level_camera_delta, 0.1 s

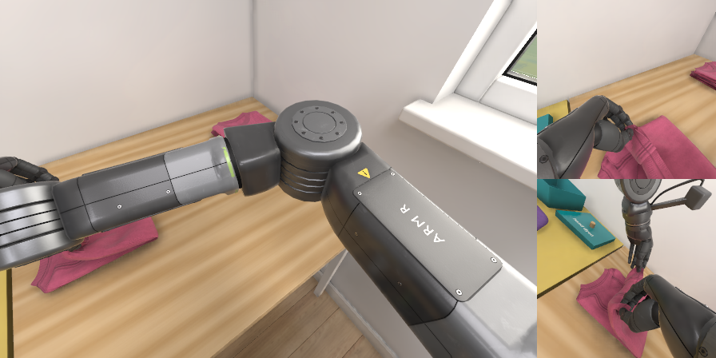R -329 389 200, -8 99 7, -73 -11 68, 1, tips 16 43 122, 21 60 125, 4 59 124, -13 55 122, -27 57 109. L -435 389 315, 53 83 17, 42 -9 -90, 0, tips 16 -45 122, 21 -59 125, 4 -56 124, -12 -54 122, -28 -56 109. Base. Camera 478, 3 73 68, 100 -3 0

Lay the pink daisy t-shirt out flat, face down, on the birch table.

R498504499500500500499t501510496i500491497m500497499r500500500l500500500 L497504498501500497500t502488495i500509497m500503499r500500500 B500500500
